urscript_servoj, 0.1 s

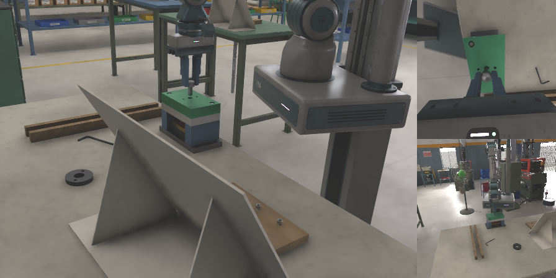R joints 1 16 6 136 -4 28 -102, 398 30 981, 0 0 -100, 93 36 0, 21. Torso joints 590. Base. Camera 621 1087 1294, -23 -89 -40, -97 24 3
servoj([0.0114, 0.2800, 0.1108, 2.3713, -0.0679, 0.4928, -1.7850])
rq_move(207)
set_torso([0.590])
set_base([0.000, 0.000, 0.0000])

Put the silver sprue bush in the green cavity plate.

servoj([0.0100, 0.2901, 0.1099, 2.3703, -0.0702, 0.4841, -1.7826])
rq_move(255)
set_base([0.000, 0.000, -0.0002])
